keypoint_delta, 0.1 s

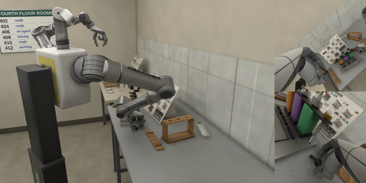R -24 680 1366, 0 100 0, 83 0 56, 46, tips 13 19 134, 25 81 135, 7 82 135, -11 43 71. L -296 145 1750, 0 100 -1, -99 0 -11, 33, tips 14 -26 134, 25 -75 136, 7 -75 135, -11 -44 71. Base. Camera 1550, -1 30 96, 100 3 0

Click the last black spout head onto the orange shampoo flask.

R500503500504500504495500498t501503500i500496500m500496500r500500500 L500500500t500501500i500500500m500499500r500500500 B500500500
